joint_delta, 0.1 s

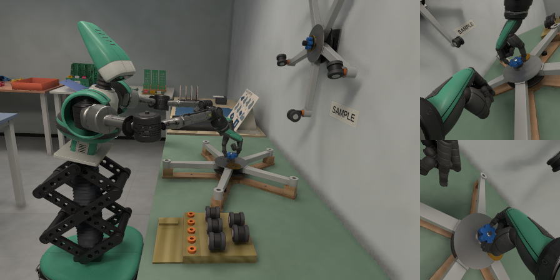R joints 104 37 -90 83 69 -60 37, 670 -117 119, 0 0 -100, 97 25 0, 25, tips 15 18 125, 15 74 125, 7 43 74, -10 40 66, -22 39 59. L joints 86 40 -70 88 79 -40 1, 664 43 144, 23 -29 -93, -68 64 -37, 0, tips 21 -44 80, 18 -48 125, 6 -44 74, -10 -40 66, -22 -39 60. Torso joints 172. Base. Camera 451 -1355 590, 9 95 -31, 100 -7 6

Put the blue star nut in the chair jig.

R481509529471591532303482t501511498i502487498m500500497r500500497l501500498 Lt499499500i500500500m501500500r500500500l500501500 B500500500
